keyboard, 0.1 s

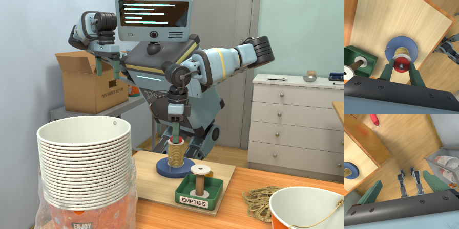R -261 191 1264, 0 100 0, -72 0 70, 110. L 19 356 980, -1 100 -1, 10 1 99, 39. Base. Camera 485, 0 27 96, 100 -2 0

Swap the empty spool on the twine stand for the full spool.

L> f1 z15
